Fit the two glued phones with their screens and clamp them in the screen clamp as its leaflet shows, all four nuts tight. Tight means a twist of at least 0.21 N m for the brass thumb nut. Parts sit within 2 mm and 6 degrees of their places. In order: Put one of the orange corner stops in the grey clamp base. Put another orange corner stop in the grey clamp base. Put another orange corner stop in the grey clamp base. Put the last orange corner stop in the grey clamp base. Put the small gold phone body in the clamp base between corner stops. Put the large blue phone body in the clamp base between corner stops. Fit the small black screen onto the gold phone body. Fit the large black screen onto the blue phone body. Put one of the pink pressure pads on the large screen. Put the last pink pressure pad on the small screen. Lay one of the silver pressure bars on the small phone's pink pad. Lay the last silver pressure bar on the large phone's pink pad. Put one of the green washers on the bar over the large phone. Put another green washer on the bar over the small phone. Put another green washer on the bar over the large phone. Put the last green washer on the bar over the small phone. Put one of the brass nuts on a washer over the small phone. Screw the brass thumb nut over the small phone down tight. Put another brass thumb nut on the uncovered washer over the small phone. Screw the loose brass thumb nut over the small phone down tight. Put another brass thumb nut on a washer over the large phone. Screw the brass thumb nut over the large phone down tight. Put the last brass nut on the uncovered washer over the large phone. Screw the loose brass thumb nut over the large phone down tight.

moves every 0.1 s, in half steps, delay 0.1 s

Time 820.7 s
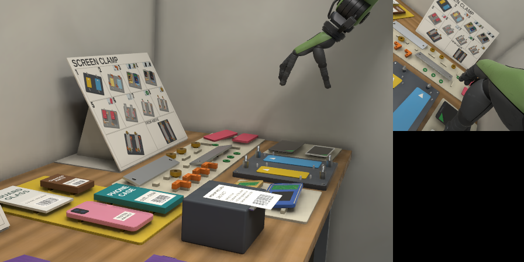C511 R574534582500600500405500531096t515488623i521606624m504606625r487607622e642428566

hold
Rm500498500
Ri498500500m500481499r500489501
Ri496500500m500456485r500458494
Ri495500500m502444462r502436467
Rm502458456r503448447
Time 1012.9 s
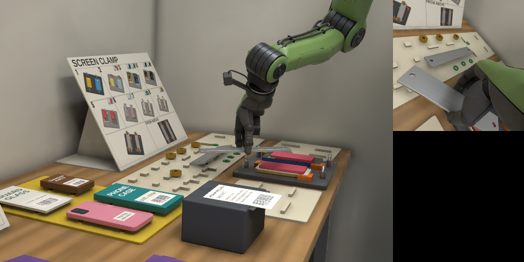C511 R534569535500600491492509599038t515519624i524572625m506572625r490542556e590499560

R568498511508538500500
R570498511508538500500
R567498513510534500500
R562500511510530500500
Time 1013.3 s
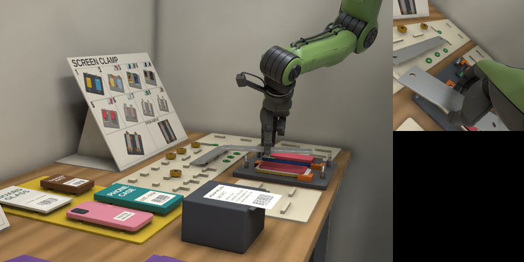C511 R548568538498600497519503598038t515519624i524572625m506572625r490542556e597499559

R548506508508524500500
R534516506504518500500
R520518503502512500500
hold
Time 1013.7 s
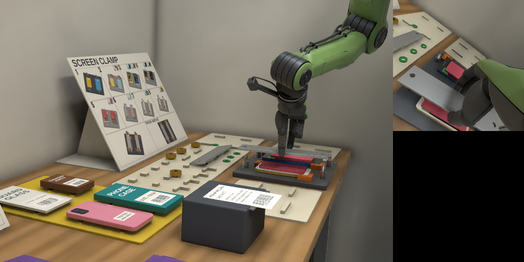C511 R557570540498600502535499594038t515519624i524572625m506572625r490542556e602499559

hold
R500500500
R500500500
R500502500
R500506500498500502500
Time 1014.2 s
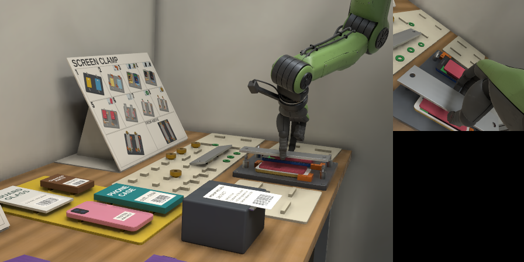C511 R557571540498600502536499593038t515519624i524572625m506572625r490542556e603499558

R500510500
R502510500
R500506498
hold
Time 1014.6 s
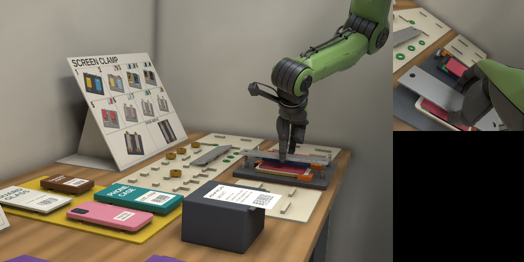C511 R557573540497600501536500593038t515519624i524572625m506572625r490542556e603499558

hold
hold
R502502500498500502500t503521495r500501500
R502504500
R502506500498500502500
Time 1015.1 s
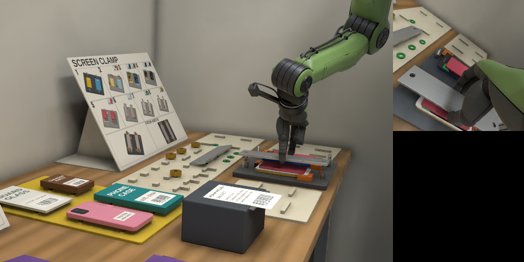C511 R557574540496600500536501593038t515519624i524572625m506572625r490543556e603499558

R500506500
R500506500
R500506500
hold
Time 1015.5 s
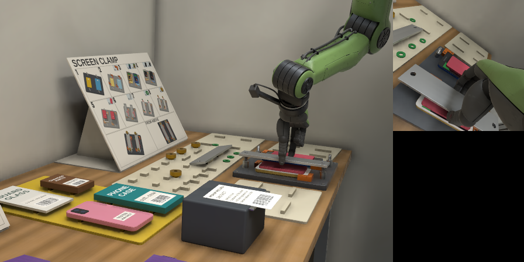C511 R557575540496600500536502593038t516519624i524572625m506572625r490543556e604499558

hold
R500498500t500521496
R500492500
R500492500
hold
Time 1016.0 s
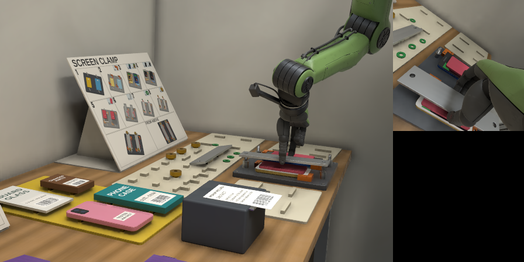C511 R557574540496600500536502593038t515518624i524572626m506572625r490543556e604499558

hold
hold
R500498500500500500500
hold
R500500500
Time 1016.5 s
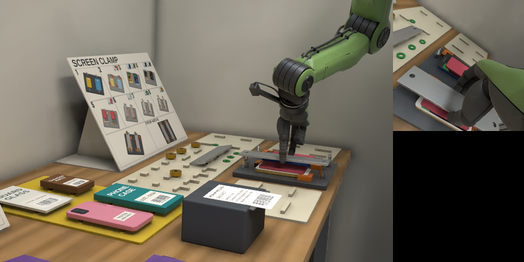C511 R557573540496600500536502593038t515518624i524572625m506572625r490543556e604499558

R500502500
R500504500
R502504500
R502504500
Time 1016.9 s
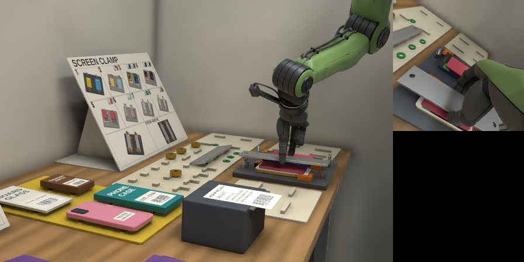C511 R557574540496600500536502593038t515518624i524572625m506572625r490543556e604499558

R500504500
R500504498
hold
hold
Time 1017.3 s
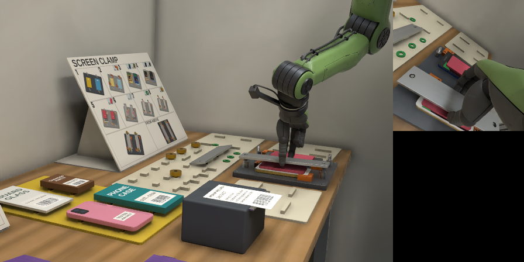C511 R557575540496600500536502593038t515518624i524572625m506572625r490543556e604499558

R500498500
hold
R500502500500500500500
R500506500498500502500
R500508498t503522495
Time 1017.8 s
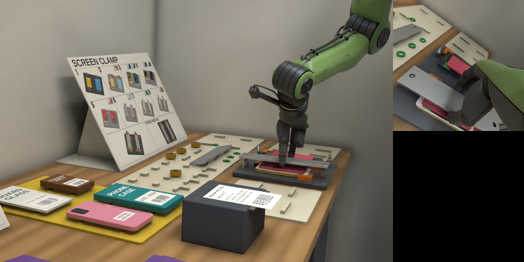C511 R557575540496600500536502593038t515518624i524572625m506572625r490543556e604499558

R502506500
hold
hold
R500500500
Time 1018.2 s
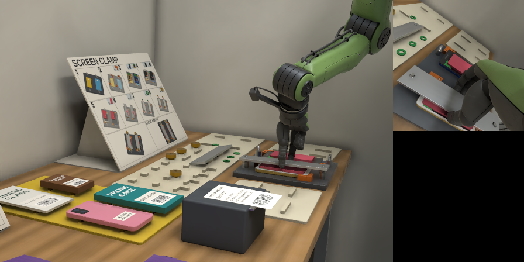C511 R557577540495600499536503593038t515518624i524572625m506572625r490543556e604499558

hold
R500500498t501516497i499491498m500493498
R500500498t500506499i500497499m500498499
Rt500499500i500501500m500501500
Rt500498500i500502500m500502500
Rt500497500i500503500m500503500
Rt500497500i500504500m500505500
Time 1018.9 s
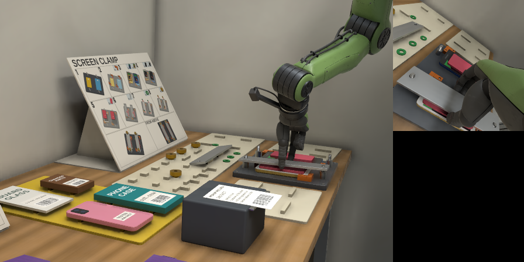C511 R557577540495600499536503593042t515516624i524574625m506573625r490543556e604500557

Rt500496500i500507500m500508500r500498504
Rr500499505
Rr500499505
Rr500499505
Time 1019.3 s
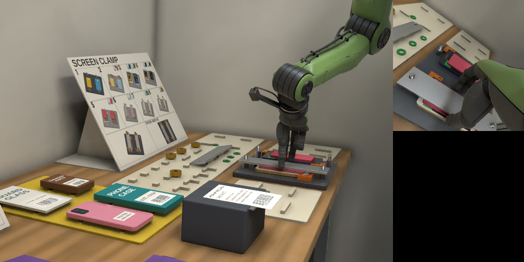C511 R557577540495600499536503593052t515513624i524580625m506581625r490542559e604500557

Rr500499505
Rr500499504
hold
hold
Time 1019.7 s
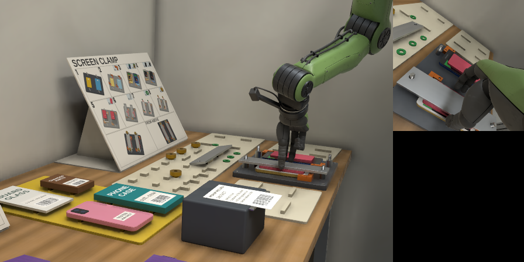C511 R557577540495600499536503593054t515512624i524581625m506582625r490541565e604500557

R498466500502496500500t500501500m500499500
R494438500502490502500
R480446501498478502500
R466474502494468500500
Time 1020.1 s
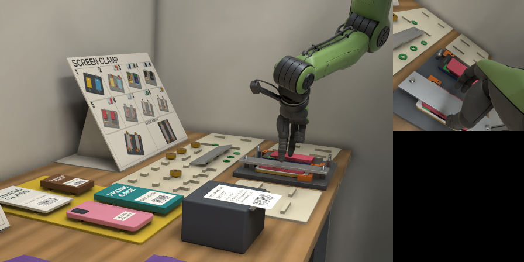C511 R557571540495600499533503594054t515512624i524581625m506581625r490541566e604498560

R456492504492462500500
R452498504492460502500
R454500504492460502500
R456500504494460502500
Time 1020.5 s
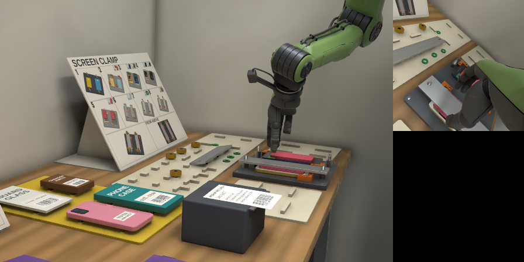C511 R549567541495600493509507599053t515513624i524581625m506581625r490541566e600495565

R456500504494460502500
R456500504496462502500
R454500504496462502500
R454500504498460504500
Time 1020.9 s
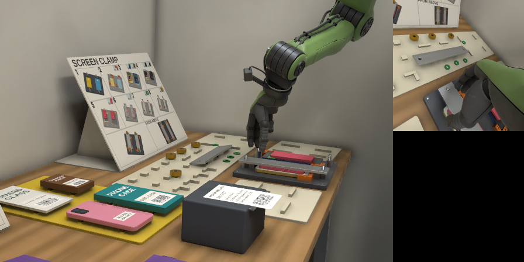C511 R540568541497599488481511597053t515513624i524581625m506581625r490541566e596491570

R456500504498460504500
R456498506500460504500
R456498506500460504500
R456500504502460502500
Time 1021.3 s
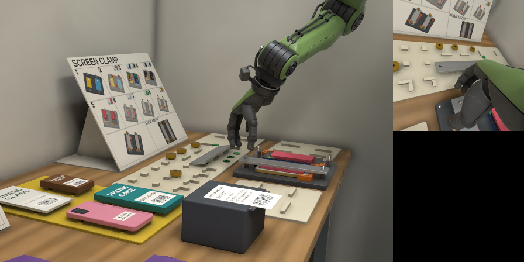C511 R530568542499599486454512588053t515513624i524581625m506581625r490541566e592488574

R456500504502462502500
R454498504504462504500
R454498506504462504500
R454498506504460504500
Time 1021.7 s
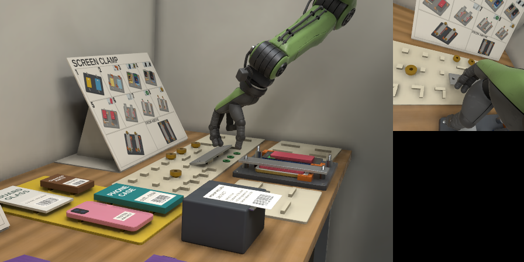C511 R521568543501599488431510572053t515513624i524581625m506581625r490541566e587485577

R456498508506460504500
R456498508506462504500
R456498506506462506500
R456498506508462506500
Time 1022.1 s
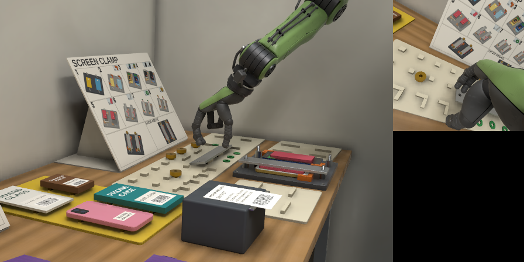C511 R512568544501600492414505551053t515513624i524581625m506581625r490541566e582482579

R456498508508462506500
R458498508510464506500
R462506506508468506500
R468516504506476504500
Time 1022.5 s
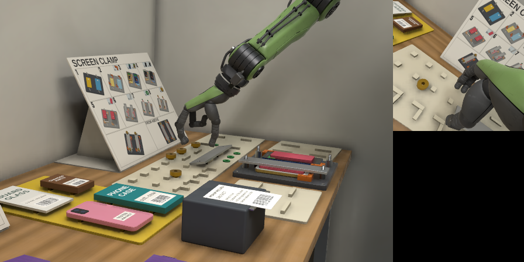C511 R504568546499600498403499526053t515513624i524581625m506581625r490541566e578480579

R478532505504488502500
R488538503
R496526500
hold
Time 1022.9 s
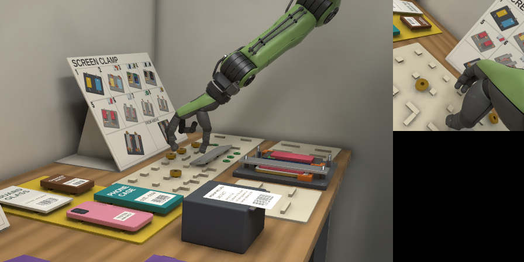C511 R499574547497600501401497515053t515513624i524581625m506581625r490541566e577484575

hold
hold
R500500500 B500500496
R500500500500500500500 B500500482
B500500462
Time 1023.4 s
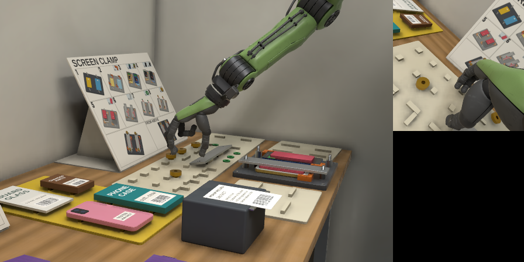C511 R499575547497600501401497515053t515513624i524581625m506581625r490541566e577485574

R502500504 B500500446
B500500439
R502500504500502500500 B500500440
B500500450
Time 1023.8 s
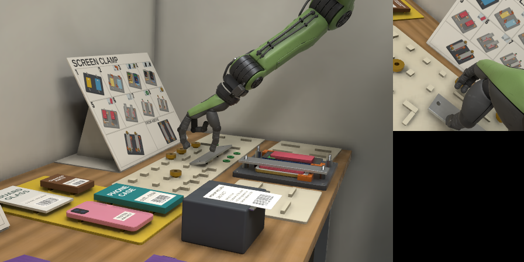C511 R507575565498600501404497528053t515513624i524581625m506581625r490541566e589485581

R499498496500500500500 B500500467
R497498496
R497500496
hold
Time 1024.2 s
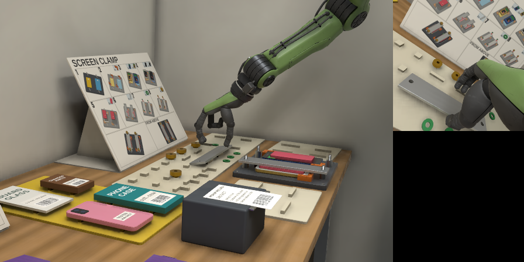C511 R516575577498600501408497538053t515513624i524581625m506581625r490541566e598485585

hold
hold
hold
R502514502
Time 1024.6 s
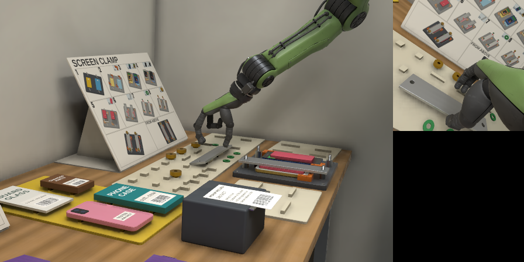C511 R515575577498600501408498538053t515513624i524581625m506581625r490541566e598485585

R503528506500498500500
R503534504498498500500
R500528502
R500522500498500500500
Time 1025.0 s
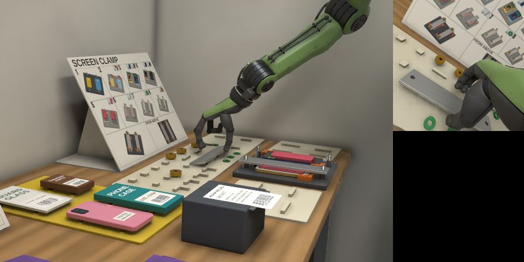C511 R516579577498600500407498537053t515513624i524581625m506581625r490541566e598488582

R500516500
R506510499
R511502496498500500500
R517500495498498500500
